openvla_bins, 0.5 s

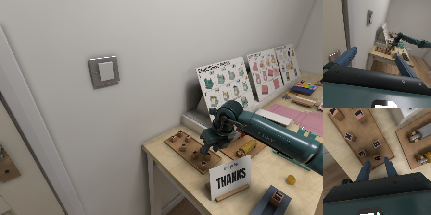R 191 168 615, -8 74 67, 94 -17 30, 40. L -354 98 259, 65 -29 70, 76 33 -56, 110. Base. Camera 517, 0 -87 -49

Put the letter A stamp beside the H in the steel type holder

127 148 143 128 121 124 64 128 128 128 128 128 128 255 128 128 128
